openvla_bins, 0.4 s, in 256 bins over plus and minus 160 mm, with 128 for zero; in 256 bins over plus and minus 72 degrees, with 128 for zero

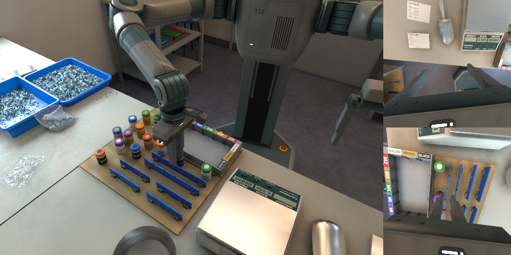R -48 94 807, 0 74 67, -58 55 -60, 22. L 421 48 625, 0 74 67, -93 -24 27, 128. Base. Camera 689, 0 -75 -67

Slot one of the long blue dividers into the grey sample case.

141 129 121 127 128 128 44 128 128 128 128 128 128 255 128 128 128
